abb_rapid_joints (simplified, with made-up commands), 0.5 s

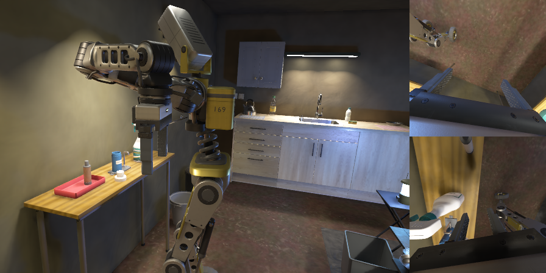R joints 114 98 -119 127 84 -87 -65, 292 -390 212, 0 1 -100, -99 -10 0, 42. L joints 112 30 72 111 70 89 36, 57 571 343, 0 0 -100, 0 100 0, 110. Torso joints 455. Base. Camera -85 1093 517, 7 -97 -22, -100 -8 4
T_ROB_R: MoveAbsJ [113.7,97.6,-118.8,127.2,84.5,-87.2,-65.5], v10, fine, tool0;
T_ROB_R: g_MoveTo 42.2;
T_ROB_L: MoveAbsJ [112.2,29.7,72.5,111.4,70.0,88.5,36.2], v10, fine, tool0;
T_ROB_L: g_MoveTo 110.0;
Set_torso [455.1];
Set_base [0.0,0.0,0.0];

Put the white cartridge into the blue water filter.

T_ROB_R: MoveAbsJ [111.1,102.9,-111.4,105.3,85.3,-90.5,-92.6], v300, fine, tool0;
T_ROB_L: MoveAbsJ [112.2,29.6,72.5,111.4,70.0,88.5,36.2], v10, fine, tool0;
Set_base [-0.1,0.0,0.0];
